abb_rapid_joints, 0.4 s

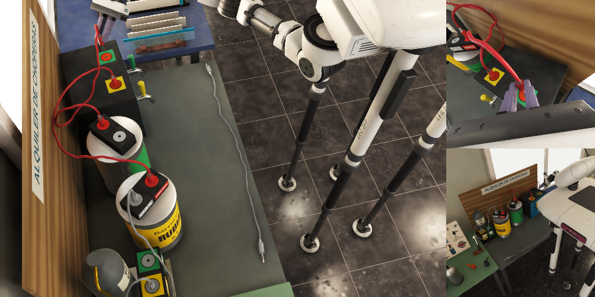R joints 68 83 -69 50 -63 83 111, 834 -356 314, 51 58 -64, 75 -66 1, 15. Torso joints 667. Base. Camera 708 740 1305, -13 -51 -85, -97 24 0
MoveAbsJ [68.1,83.3,-68.6,49.5,-62.5,82.9,110.9], vmax, fine, tool0;
g_MoveTo 15.5;
Set_torso [666.7];
Set_base [0.0,0.0,0.0];

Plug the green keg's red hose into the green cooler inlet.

MoveAbsJ [68.2,82.3,-69.0,49.6,-62.8,82.2,110.2], vmax, fine, tool0;
g_MoveTo 0.0;
